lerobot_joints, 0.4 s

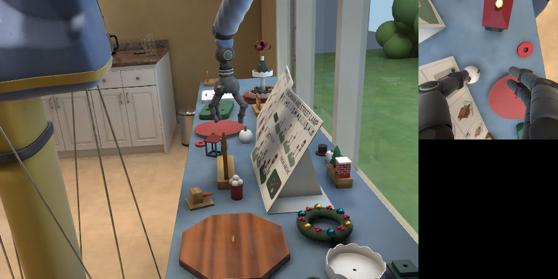R joints 88 -10 -119 89 -62 -2 47, 595 265 118, 0 -1 -100, -79 61 -1, 82, tips 0 -53 177, 15 52 178, -15 52 178. Torso joints 912. Base. Camera 306 -1178 570, 13 93 -35, 98 -16 -8
{"j1.pos": 88.2, "j2.pos": -9.8, "j3.pos": -118.8, "j4.pos": 89.1, "j5.pos": -62.1, "j6.pos": -1.7, "j7.pos": 46.6, "grip.pos": 54, "thumb_x.pos": 0.0, "thumb_y.pos": -53.2, "thumb_z.pos": 176.9, "index_x.pos": 15.2, "index_y.pos": 51.7, "index_z.pos": 178.2, "middle_x.pos": -15.2, "middle_y.pos": 51.7, "middle_z.pos": 178.2, "t1.pos": 911.7, "forward.pos": 0.0, "left.pos": 0.0, "turn_left.pos": 0.0}

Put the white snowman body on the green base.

{"j1.pos": 86.1, "j2.pos": -7.5, "j3.pos": -114.6, "j4.pos": 85.7, "j5.pos": -66.1, "j6.pos": -2.1, "j7.pos": 68.7, "grip.pos": 54, "thumb_x.pos": 0.0, "thumb_y.pos": -53.0, "thumb_z.pos": 176.9, "index_x.pos": 15.2, "index_y.pos": 51.8, "index_z.pos": 178.1, "middle_x.pos": -15.2, "middle_y.pos": 51.8, "middle_z.pos": 178.1, "t1.pos": 914.2, "forward.pos": 0.0, "left.pos": 0.0, "turn_left.pos": 0.0}
